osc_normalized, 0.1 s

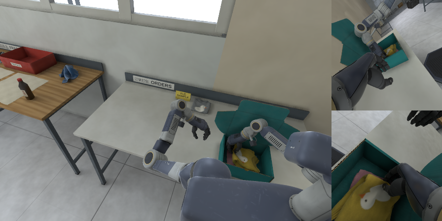R 510 60 67, -6 -24 -97, -1 97 -24, 1, tips 15 41 123, 21 56 125, 4 57 125, -13 53 122, -28 55 109. L 454 272 171, -3 -19 -98, -13 97 -18, 27, tips 15 -26 125, 21 -68 126, 4 -68 126, -12 -69 122, -28 -70 110. Base. Camera -215 272 923, 71 23 -66, 34 -94 4

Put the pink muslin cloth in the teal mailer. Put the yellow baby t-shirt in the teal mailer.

[-0.001, 0.011, -0.016, 0.047, -0.002, 0.001, 1.00, 0.000, 0.000, 0.000, 0.000, 0.000, 0.000, 0.000, 0.000, 0.000, 0.000, 0.000, 0.000, 0.000, 0.000, 0.000, 0.000, 0.000, 0.000, 0.000, 0.000, 0.000, 0.42, 0.000, 0.000, 0.000, 0.000, 0.000, 0.000, 0.000, 0.000, 0.000, 0.000, 0.000, 0.000, 0.000, 0.000, 0.000, 0.000, 0.000, 0.000]
